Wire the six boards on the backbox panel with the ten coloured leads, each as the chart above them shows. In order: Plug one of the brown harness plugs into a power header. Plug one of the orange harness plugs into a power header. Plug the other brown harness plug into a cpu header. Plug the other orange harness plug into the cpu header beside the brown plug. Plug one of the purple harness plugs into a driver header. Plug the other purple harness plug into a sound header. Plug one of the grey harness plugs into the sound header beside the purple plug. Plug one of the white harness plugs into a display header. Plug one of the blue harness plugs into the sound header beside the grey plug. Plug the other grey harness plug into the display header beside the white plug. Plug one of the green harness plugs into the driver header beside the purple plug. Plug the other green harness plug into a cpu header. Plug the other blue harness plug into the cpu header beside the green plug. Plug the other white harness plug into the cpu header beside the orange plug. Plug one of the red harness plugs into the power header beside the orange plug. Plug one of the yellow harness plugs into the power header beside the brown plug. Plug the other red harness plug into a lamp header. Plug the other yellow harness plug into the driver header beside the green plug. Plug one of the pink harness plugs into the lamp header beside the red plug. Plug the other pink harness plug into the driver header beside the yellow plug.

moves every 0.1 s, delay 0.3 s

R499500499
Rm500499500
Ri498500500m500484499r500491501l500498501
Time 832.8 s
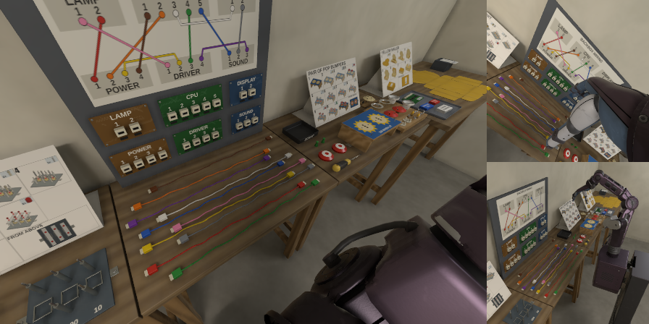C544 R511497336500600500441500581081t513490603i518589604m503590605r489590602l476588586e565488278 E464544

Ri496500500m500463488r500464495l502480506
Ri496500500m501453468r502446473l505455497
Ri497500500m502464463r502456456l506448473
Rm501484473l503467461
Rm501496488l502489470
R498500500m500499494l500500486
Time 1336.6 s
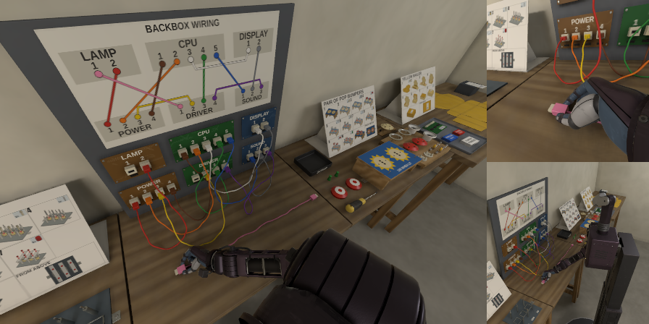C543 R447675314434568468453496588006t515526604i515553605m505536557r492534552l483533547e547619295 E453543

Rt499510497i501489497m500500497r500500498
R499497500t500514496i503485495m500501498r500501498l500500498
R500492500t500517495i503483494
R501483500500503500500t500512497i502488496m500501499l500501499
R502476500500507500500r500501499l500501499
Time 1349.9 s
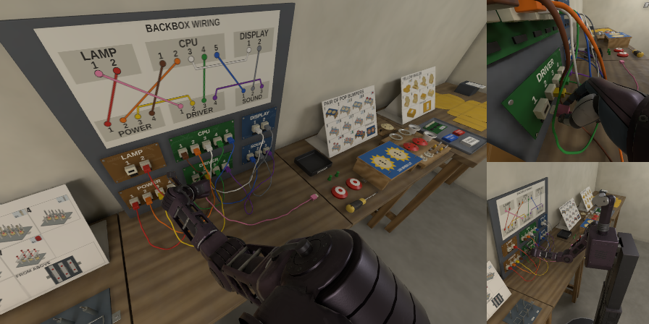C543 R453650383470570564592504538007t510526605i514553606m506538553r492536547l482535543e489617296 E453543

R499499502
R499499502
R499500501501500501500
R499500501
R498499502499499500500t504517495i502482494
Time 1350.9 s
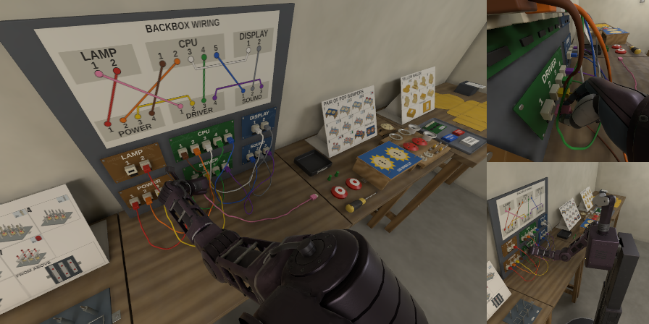C543 R451650386471572563593508535005t509527605i517553606m506538553r492536547l482535543e486614299 E453543

hold
hold
hold
hold
hold
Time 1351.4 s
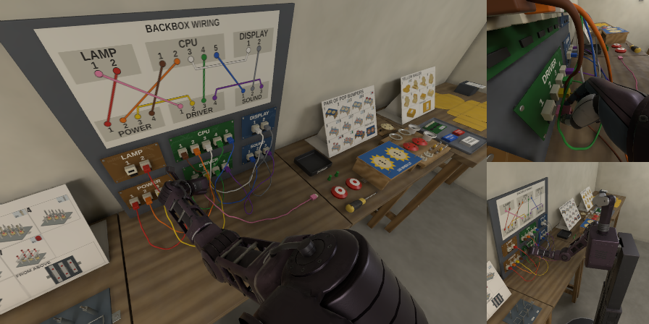C543 R451650386470571564594508535005t507527604i513553606m506538553r492536547l482535543e486614299 E453543

R497501500503504501500t509533484i506467482
R495502499504508502500t509534483i507466481
R495500500501507500500t510534483
R495499501497503498500i506465481
R495498502494501498500
R495498502495500498500
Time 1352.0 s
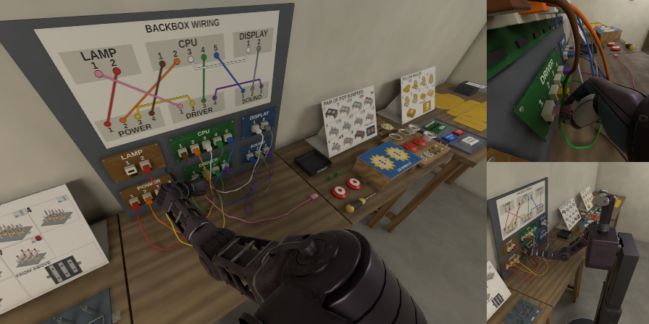C543 R450650386476569568596508526004t506529604i513553606m506538553r492536547l482535543e483612300 E453543

R496500502500500500500
R496503501506500504500
R496504500509499506500
R496504500508499505500
R495501502500500501500
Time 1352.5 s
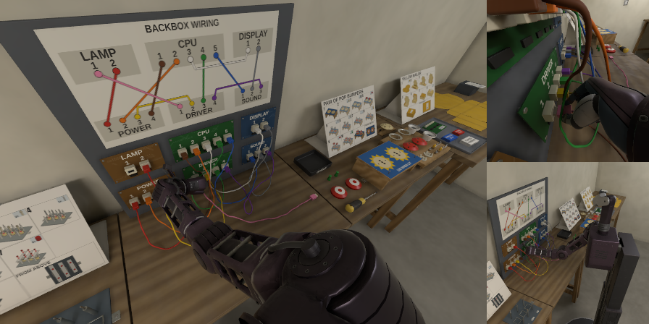C543 R450650386477570567597508525004t505530603i514554606m506538553r492536547l482535543e481610302 E453543

R494497503492500496500
R494495504489500494500
R494496504490499495500
R494499503498499499500
R495503502506500504500
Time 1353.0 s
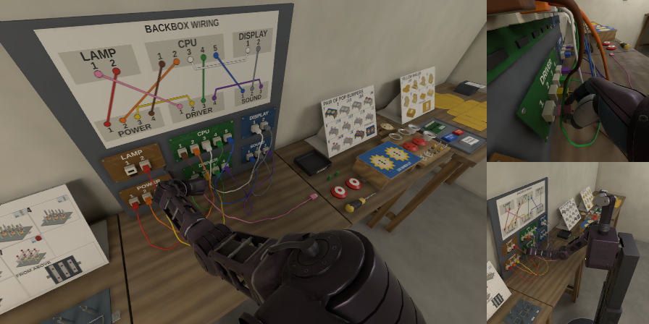C543 R450650387478573565597508524003t504530603i514554606m506538553r492536547l482535543e480608303 E453543

R495504501
R495503502502499502500
hold
hold
R495500500501499499500t513534482i507461477
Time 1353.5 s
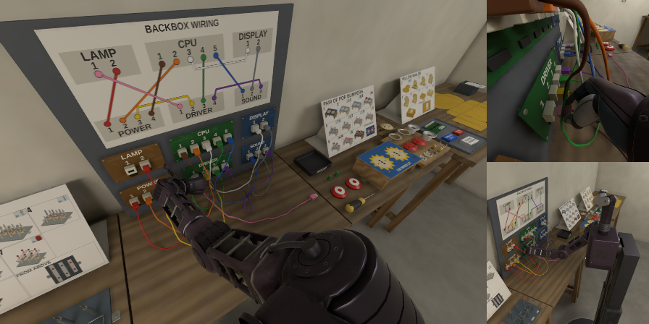C543 R449650387477571566597509523003t504531603i514555606m506538553r492536547l482535543e480609303 E453543

R496499499502498499500t513536480i508459475
R497501499504498501500t513536479i508458474
R497503500507499503500
R497504500507500504500
R497503500505500504500
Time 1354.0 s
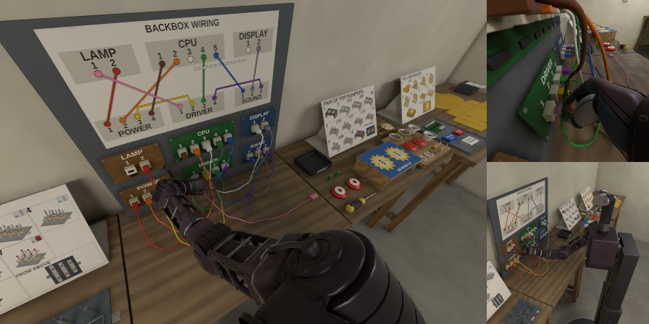C543 R450650386476569568596509525002t504532603i513556607m506538553r492536547l482535543e482610301 E453543

R496499501498500500500
R495496502490500495500
R494494503486500492500
R495494504488499493500
R496498502497499499500
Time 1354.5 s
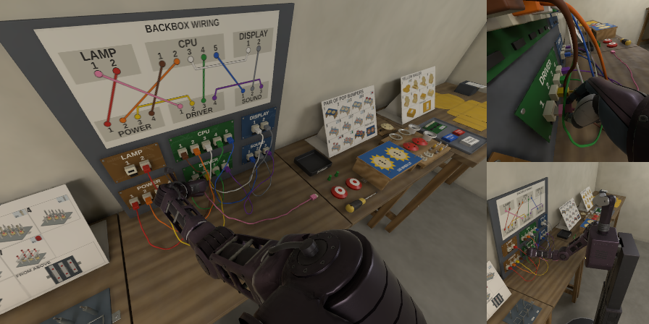C543 R449650387476569569597510524001t503534602i514557607m506538553r492536547l482535543e481610301 E453543

R497503500506500505500
R497504498507500505500
R496502499504499502500
hold
hold
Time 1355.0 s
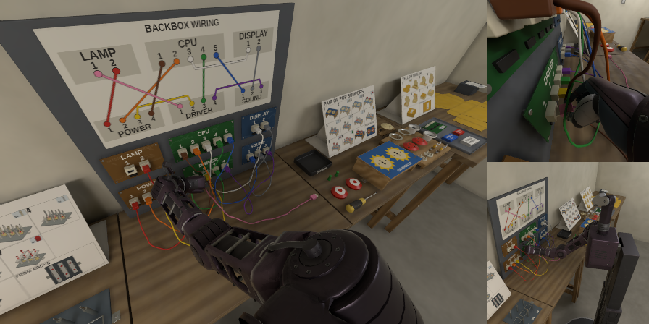C543 R449649387478571566597510523000t501536601i514558607m506538553r492536547l482535543e480608303 E453543

R499500498t515527485i507457476
R501499496500500500500t514523489i506460481
R502499494t514520491i505464484
R504499492t513515495i503472489m500500499
R506499491t514510499i501483495r499501499l500501499
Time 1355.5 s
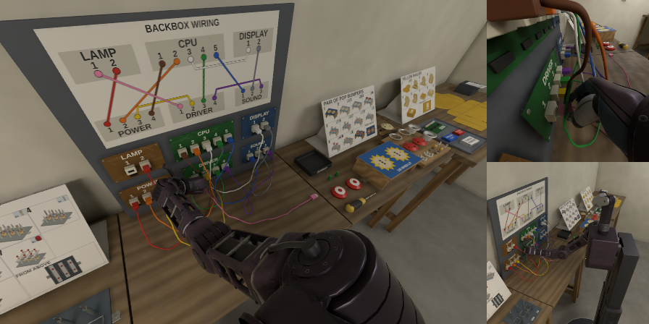C543 R450649386477571567597509523000t501535601i514556607m506538553r492536547l482535543e481609301 E453543

R506499490t514510499i501487496
R505499491
R504500492i501487496
R502500494m500500501r500500501l501499501
hold
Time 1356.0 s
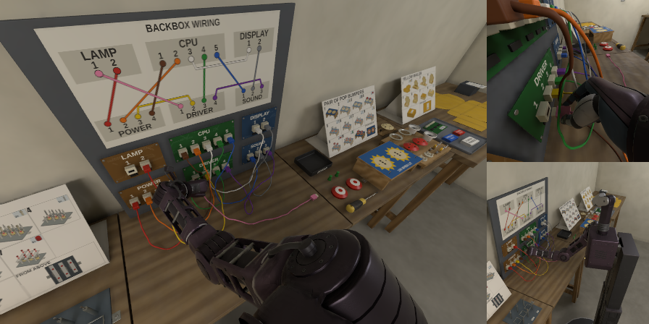C543 R452649382477571567597509523007t507526605i514552607m506538552r491537546l481536542e484613297 E453543

Rt503514497
hold
Rt502514496
Rr500499500
hold
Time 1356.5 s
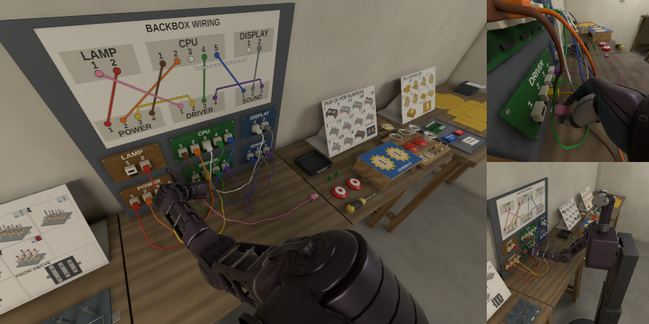C543 R453649381477571567597509523007t509526606i513553607m506538553r491537547l482535543e484614296 E453543

R502499496
R504499491
R507499485500499500500
R510499480501497500500
R512498477501492500500t502513497e524519478
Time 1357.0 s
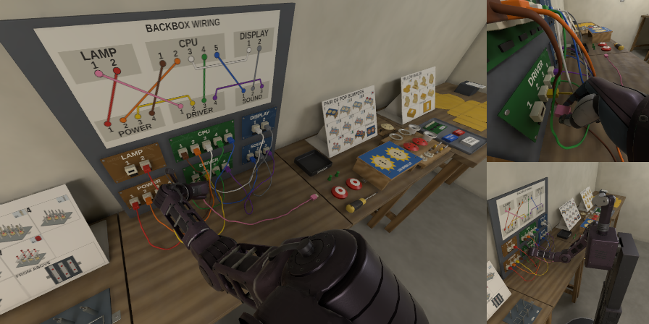C543 R454649380477571567597509523007t508526605i513553607m506538553r491536547l482535543e485616294 E453543

R511498476501488500500t505514497i502487496e533520480
R510498476501484499500t505515496i502486495
R509497476501482499500t506517495i503484495
R509497476501481499500t505519494i503482494e534513475
R509497476502481500500t504517495i502484495r500501500
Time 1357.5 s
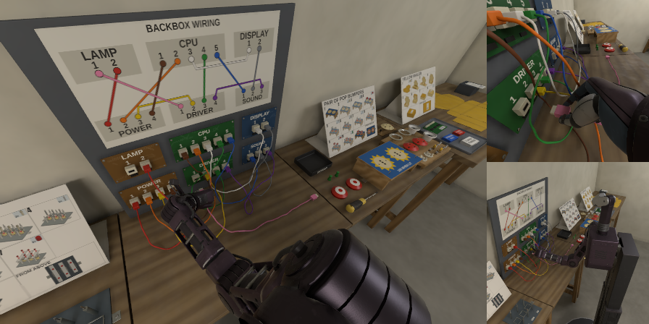C543 R459648368466570563592509539007t509525605i513553606m506538553r491536547l482535543e499625283 E453543

R509497477502481500500t503514496i501486495e541507485
R509498477501481499500i501486496e544503492
R507500477501482499500t503515495i502485495e543501494
R504503477501481500500t503515496i502486496e541498496
R500506477501481500500t503513496e540496501
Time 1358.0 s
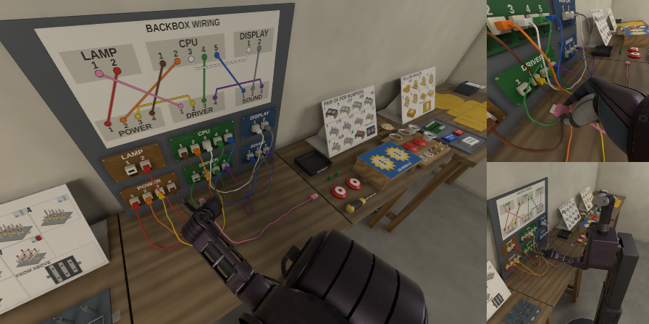C543 R463647356447569549572506569007t510526605i513553606m506538553r491536547l482535543e519630274 E453543

R498509478501481499500e536494504
R497511479501481499500e533493504
R497511479501481500500e530491504
R497511479501481500500t502515496e528490505
R497511479501482499500e525490508
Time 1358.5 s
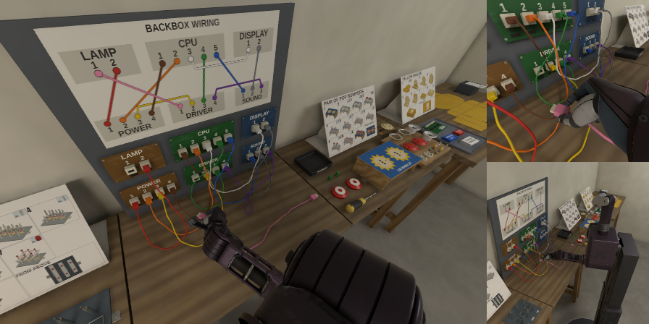C543 R463651343434569529544504590007t511526605i513553607m506538553r491536547l482535543e539628274 E453543

R496511479501481499500t502514496
R496511479501481500500t502515496
R496511479501481500500
R496511479501482499500t502514497
R496511480501482499500t502514496i502485495
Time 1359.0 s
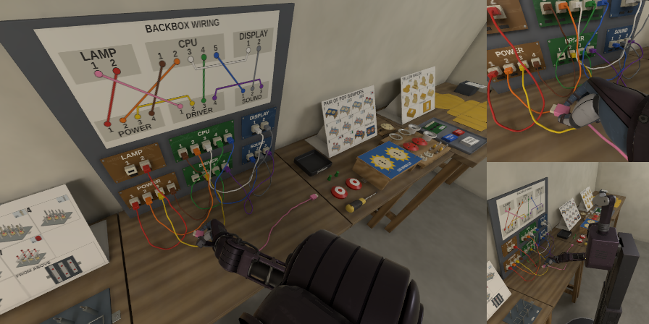C543 R461657331428569507511502599007t510526605i513553607m506538553r491536547l482535543e552622278 E453543

R496511479501481499500i502486496
R496511479501481499500
R495510480501481499500t502516495i502485495
R495510479501481500500t502513497i502486496
R495511480501482500500t502515496i503484495
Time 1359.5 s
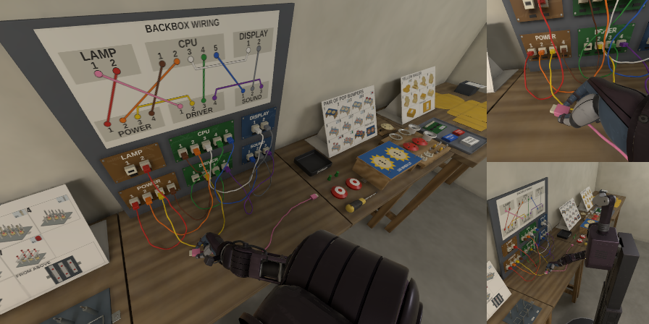C543 R459663318432571481473499596007t510526605i512553607m506538553r491536547l482535543e558617286 E453543

R496512483501484499500t503517495i503482494
R497513487500488499500t503519494i503481493
R498515492500493499500t503521493i503479492
R499515496500497500500t503516495i503485495r500500499
R499511498500499500500t503514496i502487496
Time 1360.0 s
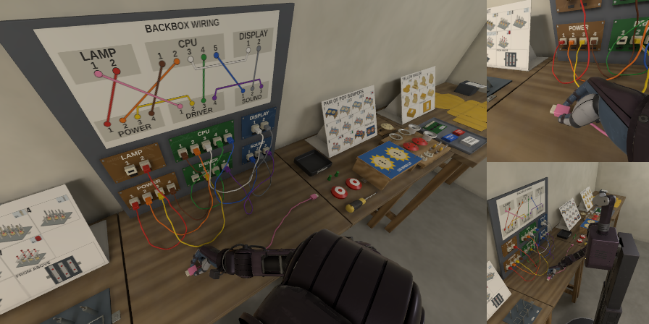C543 R457670309440572464448498585007t509526605i513553606m506538553r491536547l482535543e557613296 E453543

R499507499t503510497i502490497r500499500
R499504500t501503499i500496499r500500501
R500502500t499499500i499501500
Rt498497500i499503500r500501500
Rt498495500i499504500
